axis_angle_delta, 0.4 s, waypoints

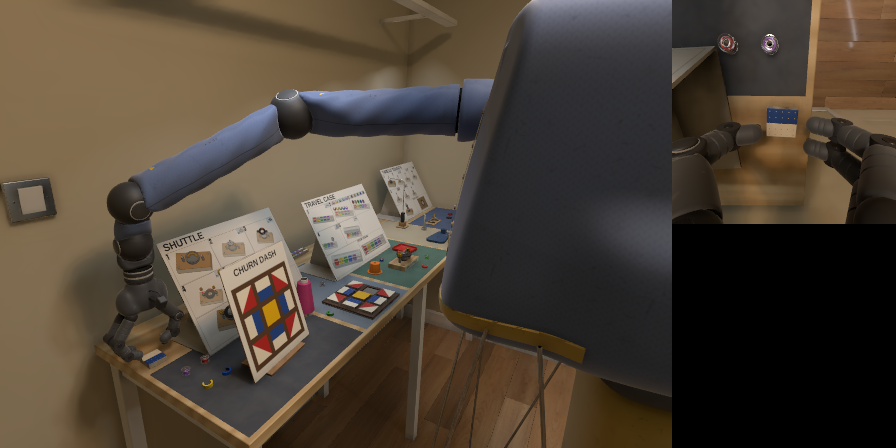R 808 251 38, 0 0 -100, 14 99 0, 50, tips 0 -37 160, 15 35 161, -15 35 162. Base. Camera 39 738 579, 46 -84 -29, -88 -48 0

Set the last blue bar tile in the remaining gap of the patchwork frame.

position: -0.2 -0.3 -2.0; rotation: 0.01 0.03 -1.00 0.4; gripper: 5.0; thumb: 0.0 0.0 0.0; index: 0.0 0.0 0.0; middle: 0.0 0.0 0.0
base: 0.0 0.0 0.0
